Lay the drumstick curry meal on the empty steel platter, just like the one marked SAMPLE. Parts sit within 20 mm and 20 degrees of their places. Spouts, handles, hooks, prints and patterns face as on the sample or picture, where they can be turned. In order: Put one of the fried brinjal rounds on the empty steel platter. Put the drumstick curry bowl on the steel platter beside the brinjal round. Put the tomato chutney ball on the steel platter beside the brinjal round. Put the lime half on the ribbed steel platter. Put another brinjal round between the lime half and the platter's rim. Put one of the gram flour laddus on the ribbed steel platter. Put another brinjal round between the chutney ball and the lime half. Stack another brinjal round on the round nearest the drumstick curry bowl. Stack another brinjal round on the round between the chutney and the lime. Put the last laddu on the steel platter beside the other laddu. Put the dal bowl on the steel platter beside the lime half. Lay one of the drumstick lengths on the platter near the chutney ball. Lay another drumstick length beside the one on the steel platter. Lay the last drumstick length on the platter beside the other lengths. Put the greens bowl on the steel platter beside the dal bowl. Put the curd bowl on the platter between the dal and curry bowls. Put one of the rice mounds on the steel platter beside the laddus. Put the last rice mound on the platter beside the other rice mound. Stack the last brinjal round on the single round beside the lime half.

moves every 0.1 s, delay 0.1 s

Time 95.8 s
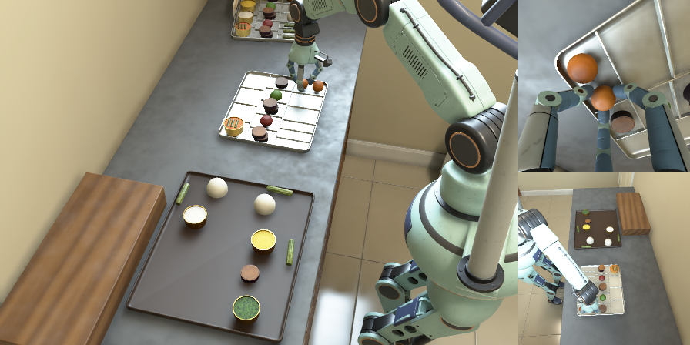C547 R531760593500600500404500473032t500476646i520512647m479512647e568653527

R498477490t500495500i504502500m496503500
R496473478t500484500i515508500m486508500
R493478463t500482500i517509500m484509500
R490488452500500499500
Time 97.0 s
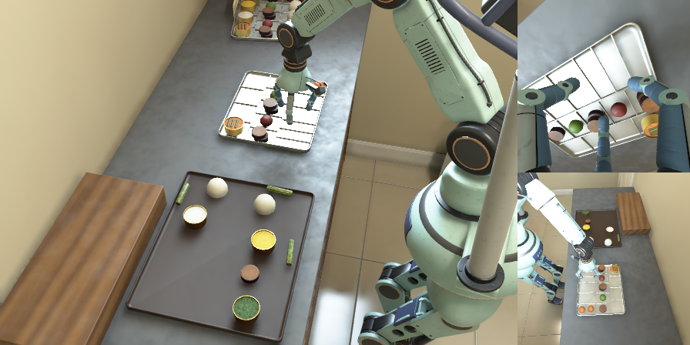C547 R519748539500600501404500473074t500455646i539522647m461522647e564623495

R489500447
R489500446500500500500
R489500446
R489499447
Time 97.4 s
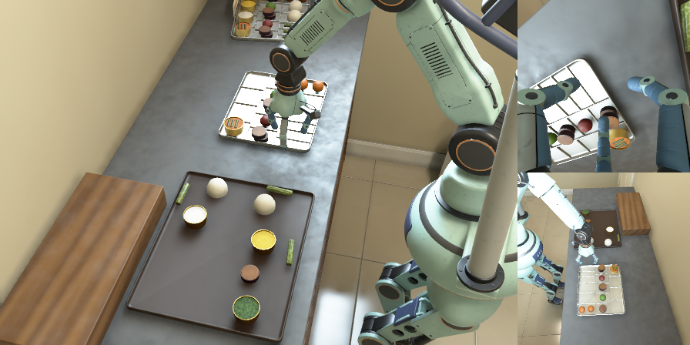C547 R514748515500600501404501473074t500455646i539522647m461522647e563619483

R488500447
R488500447
R489500446
R489500446
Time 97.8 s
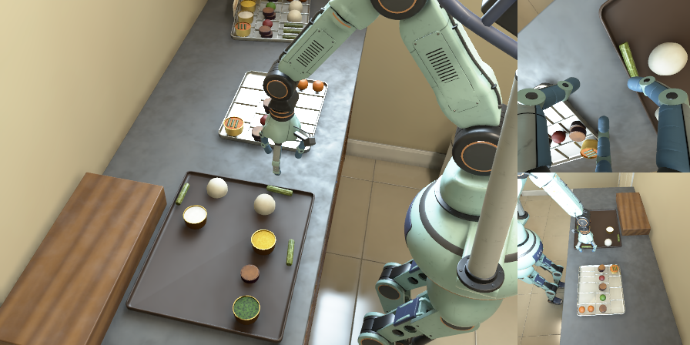C547 R509748491500600501404501473074t500455646i539522647m461522647e561617473

R489500446
R488500446
R488501446
R489501447
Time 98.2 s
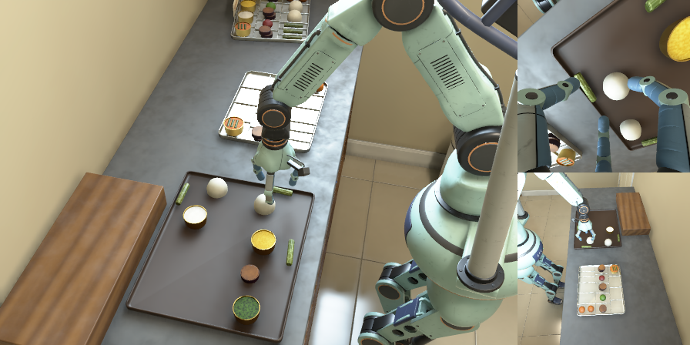C547 R504748467500600501404501473074t500455646i539522647m461522647e558617463

R489502448
R489504450
R491509460
R494511473
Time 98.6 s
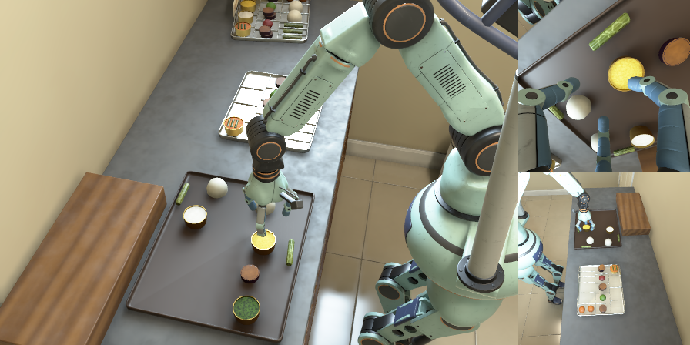C547 R500749447500600501404501473074t500455646i539522647m461522647e555619455

R497507486
R499502496500500500500
hold
hold
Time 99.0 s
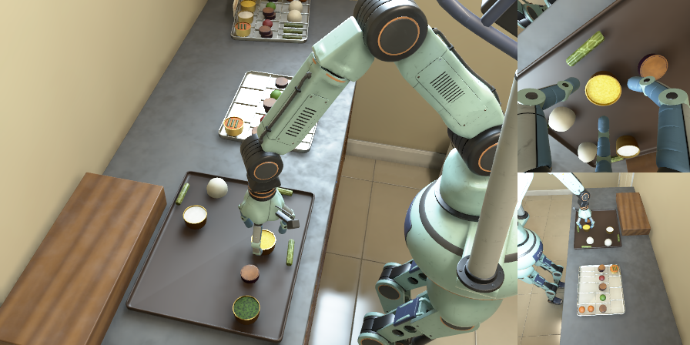C547 R498752440501600501404501473074t500455646i539522647m461522647e552622451

R500507500t500505500i495498500m504497500
R501514500499500500500
R501516500t500505500i495498500m504497500
R500512500t500505500i495497500m505498500
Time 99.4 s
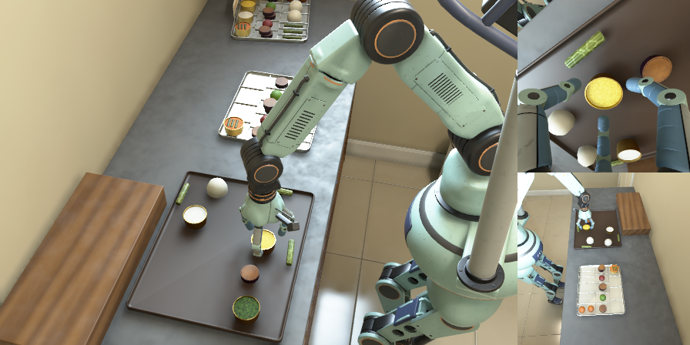C547 R499756440501600500404501473066t500459646i536521647m464520647e549624451

R500507500500500501500t500505500i495497500m505498500
R500503500t500505500i495497500m505498500
Rt500505500i495497500m504497500
Rt500505500i495497500m500499500
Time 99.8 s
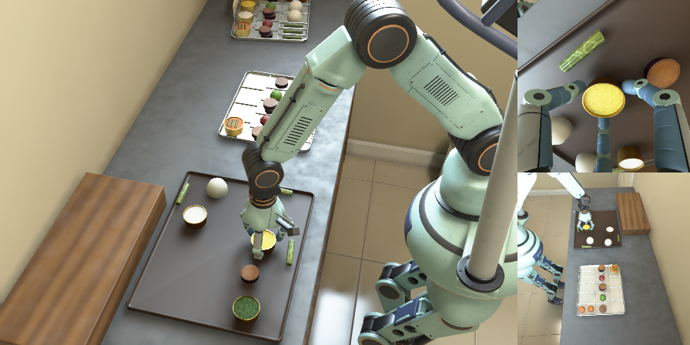C547 R499758439500600500404500473056t500464646i531518647m469518647e548625451

Rt500501500i497498499m503498499
Rt500504498i493496497m508496497
R500499500t500507497i490493496m512493496
R500493500i490494497m511494497
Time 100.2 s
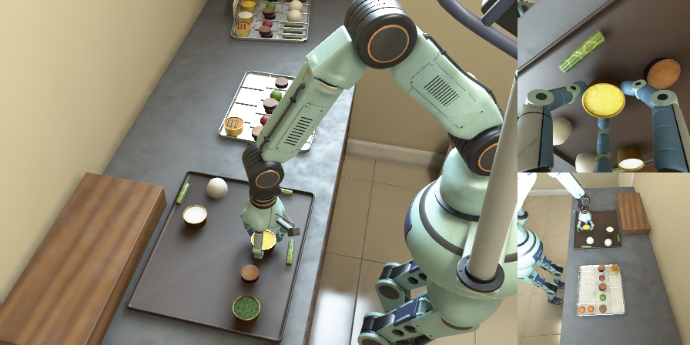C547 R499758439500600500404500473053t500466647i529517647m469518646e549625451

R500485502
R499475509
R498469520
R498475535
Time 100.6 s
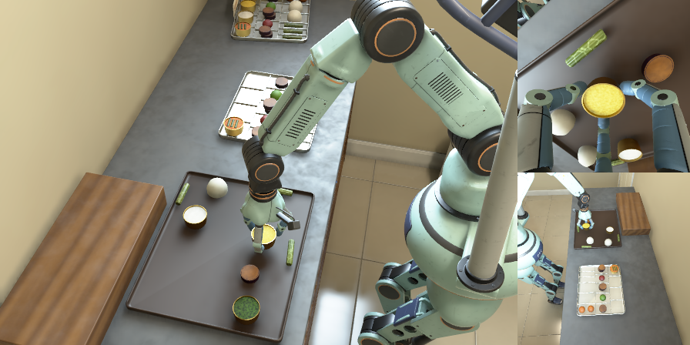C547 R498750442500600500404500473052t500466646i529516647m470517646e554620454

R497486548
R496494554
R496498555
R496499555
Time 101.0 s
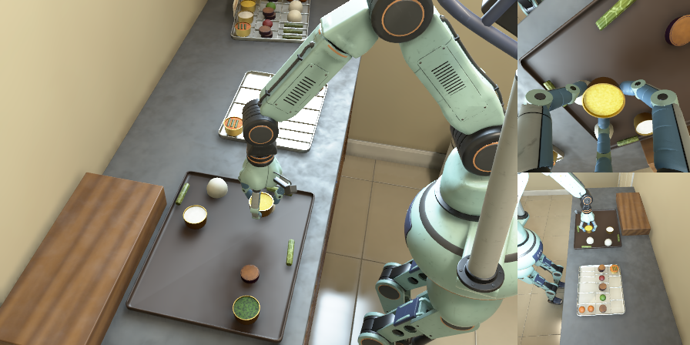C547 R497745460500600499404500473052t500466646i529516647m470517646e557618461

R496500556
R497500555
R496500555
R496500555500500500500
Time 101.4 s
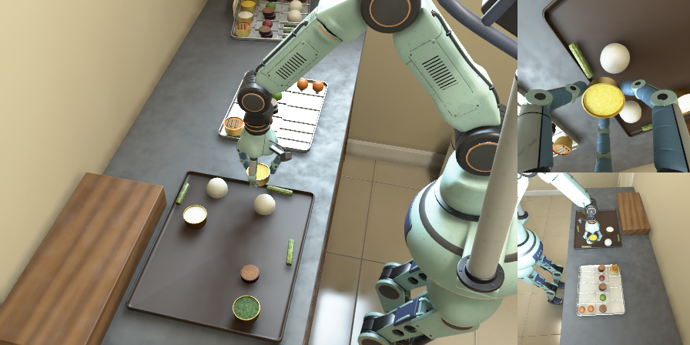C547 R496745485500600499404500473052t500466646i529516647m470517646e556621471

R496500555
R496499555
R496500554
R496500555
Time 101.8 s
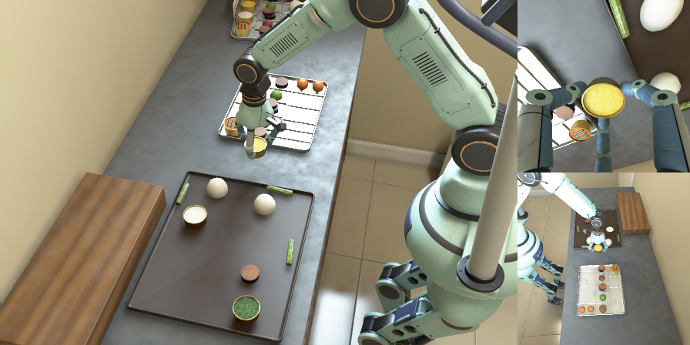C547 R494745512500600499404500473052t500466646i529516647m470517646e554627485

R496500556
R496500555
R496500554
R496500555i490495497m509494498
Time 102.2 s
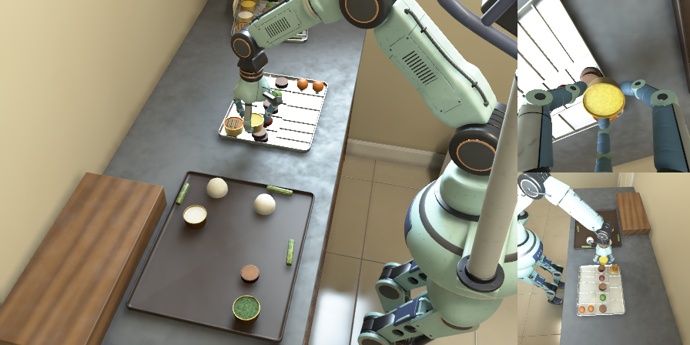C547 R492745533500600499404500473052t500466646i529516647m470517646e552633494

R496500555
R496500555
R496502554
R495505554
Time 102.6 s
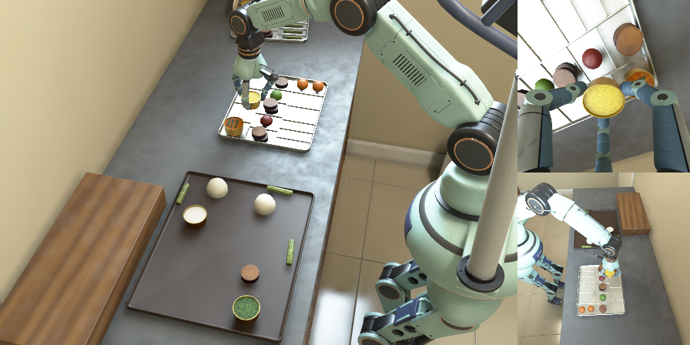C547 R490745561500600499404500473052t500466646i528517647m470517647e550650510

R495508553
R497512541
R498515526
R498509512
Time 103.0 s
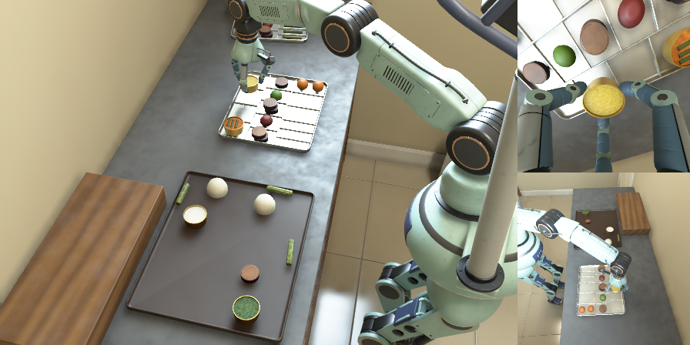C547 R489749579501600499404500473052t500466646i528517647m470517647e549669519

hold
hold
hold
R500509499
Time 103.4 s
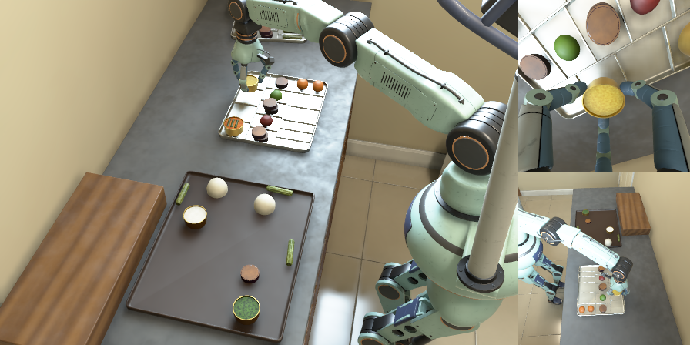C547 R489751582500600500404500473052t500466646i528517647m470517647e549675521

R500517499
R500518499501500500500
R500513500
R500507500
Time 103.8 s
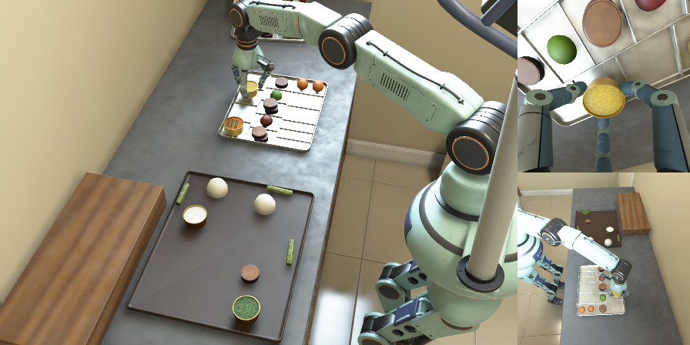C547 R489757582500600500404500473052t500466646i528517647m470517647e548677521

R500504500
hold
hold
Rt500505499i493495498m508496498
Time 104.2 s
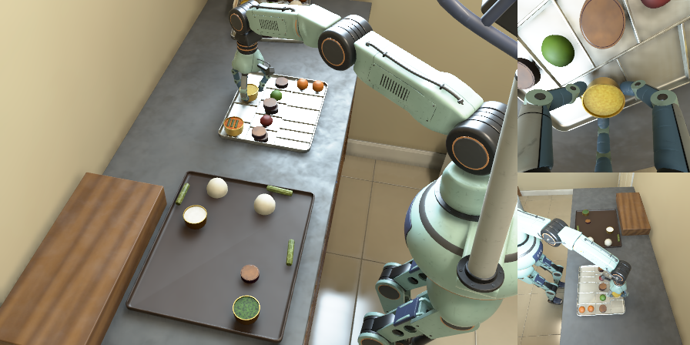C547 R489759582500600501404500473052t500466646i528517647m470517647e548677521

R500498500t500502499i498498499m503498499
R500492500t500499500i501501500m499500500
R499485499t500497500i503502500m497502500
R497473494500499500500t500495500i504503500m496503500
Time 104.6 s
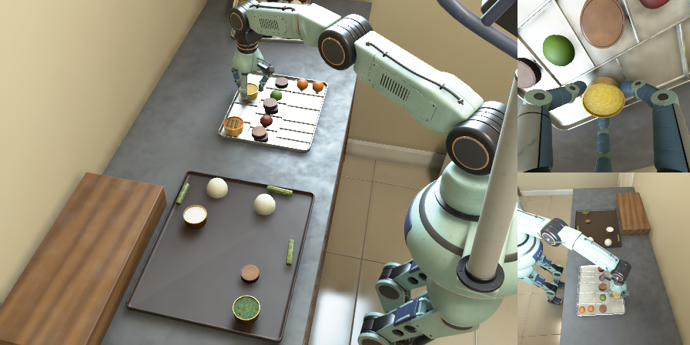C547 R489757582500600501404500473055t500465646i530517647m469518647e548676520

R494464487500498500500t500483500i515509499m486509499
R488465473500496501500t500486501i513508500m488507500
R482475461500494502500t500491500i509505500
R479485454500492502500t500498500m497501500
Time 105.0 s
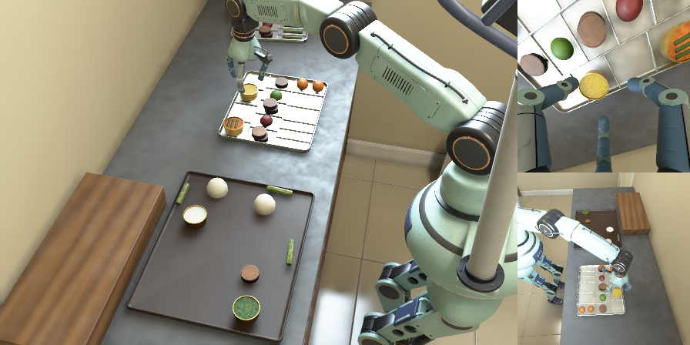C547 R486744576499600501405499469080t500451646i541524647m459524647e548664516

R478492451500492502500
R477496451500492502500
R477499450501492502500
R477500450501492502500
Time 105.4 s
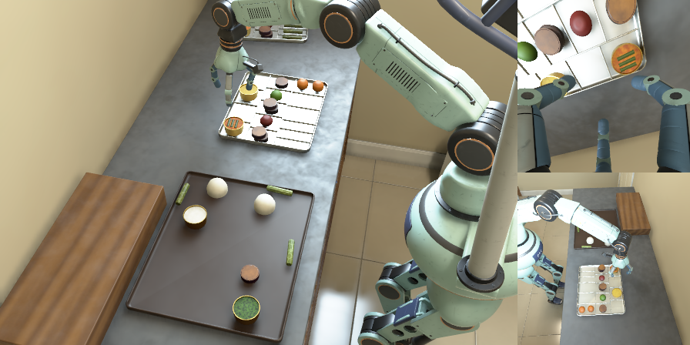C547 R476740555496600501409497458085t500449646i543525647m456525647e545651504

R477500450500492503500
R477500451500492503500
R477500451501492502500
R477500450501492502500
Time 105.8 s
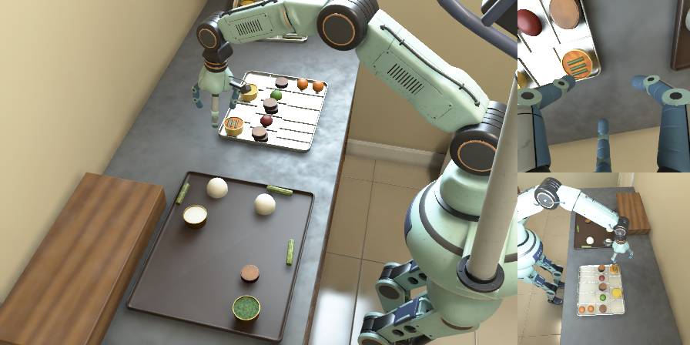C547 R466740533492600502415494448085t500449646i543525647m456525647e542645493

R477500451501492502500
R477500451501492502500
R477500451501492503500
R477502451501492503500
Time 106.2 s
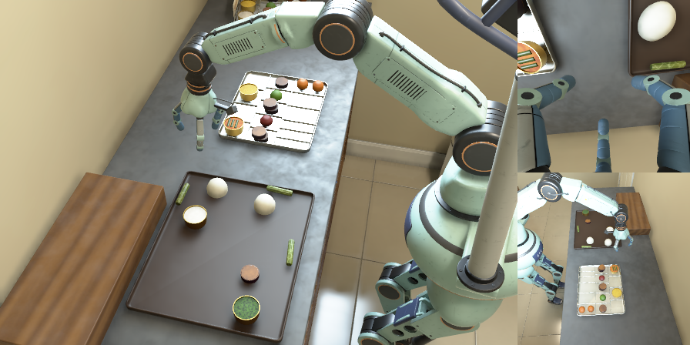C547 R456740511489599503422493437085t500449646i543525647m456525647e538644483

R477505451501492502500
R478511453501492502500
R480518457501493502500
R486522471501495502500
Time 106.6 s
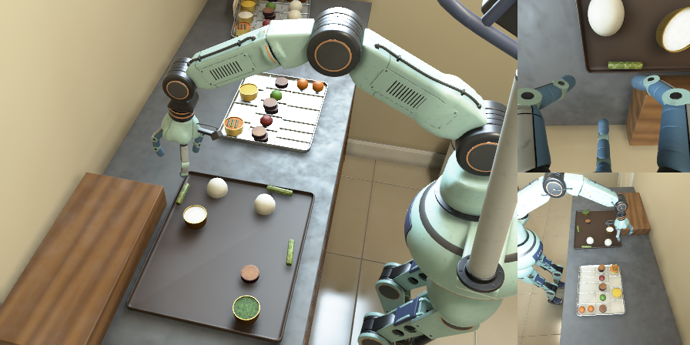C547 R445742489485599503431492428085t500449646i543525647m456525647e534647473

R493523485
R497514495
R500505499
hold
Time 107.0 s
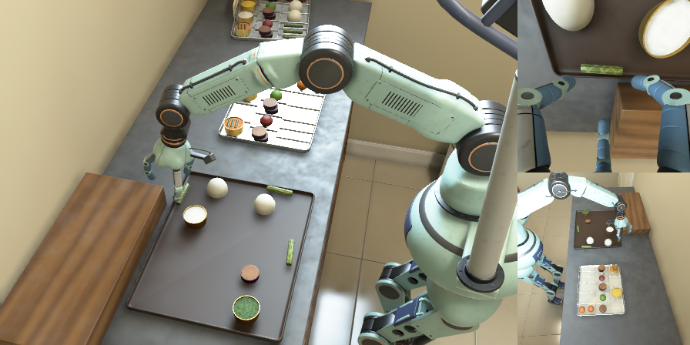C547 R441751481484599504434492425085t500449646i543525647m456525647e530653469

hold
R501510502500503500500
R501520503500507500500
R501522502500506500500
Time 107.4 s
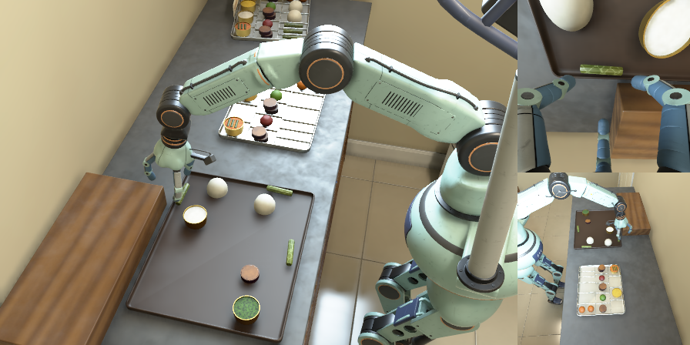C547 R442752481483599504433491426085t500449646i543525647m456525647e530653469

R501517501500504501500
R501510500
R501505500
R500502500
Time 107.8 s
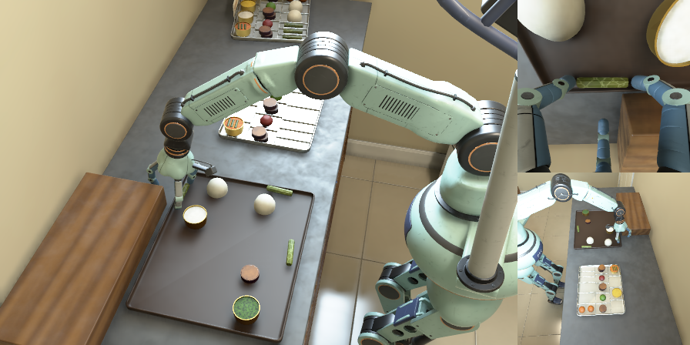C547 R442760482483598505428491431085t500449646i543525647m456525647e528656469

hold
Ri501500500
hold
Rt500506500i495497500m505497500
Rt500502500i498499500m502499500
Rt500505500i493496500m506497500
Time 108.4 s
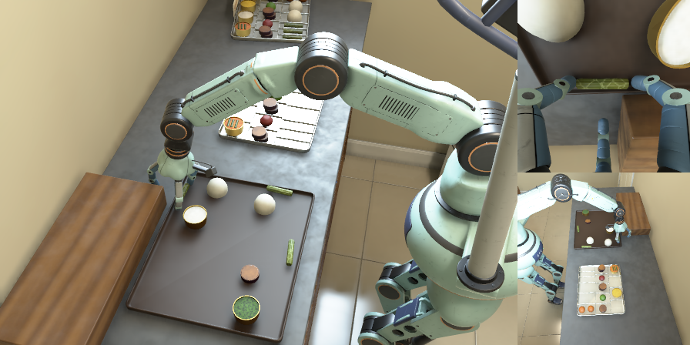C547 R442760482483598505428491431080t500452647i542524647m458524647e528657469

Rt500505499i493496499m506497499
Ri493496499m506497499
Rt500505499i494496499m506497499
Rt500505500
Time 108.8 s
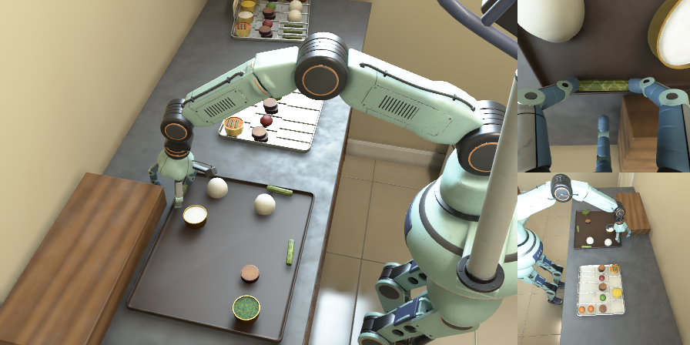C547 R442760482483598505428491431071t500455646i537523646m464521646e528657469

Rt500506500i495495500m504498500
hold
Ri495494499
hold
R500499500
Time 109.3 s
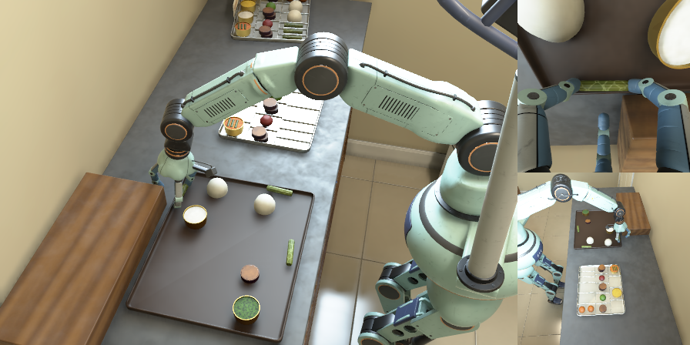C547 R442760482483598505428491431066t500457646i536523647m468519646e528657469

R500494500
R501486501
R503472502
R507462506500502499500
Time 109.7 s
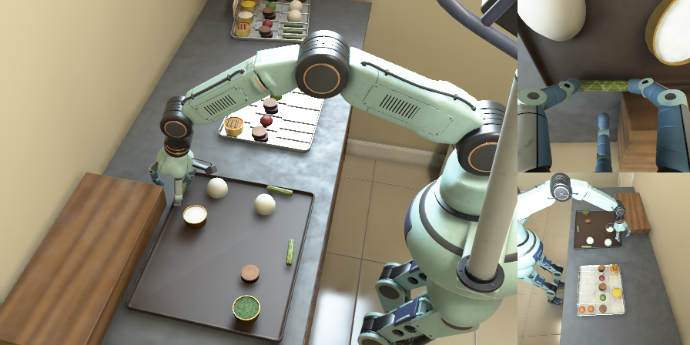C547 R442758482483598505428491431065t500457646i536522646m468519646e529655469

R517464514499508499500
R527473522499514499500
R532481526499517498500
R534489528499518498500
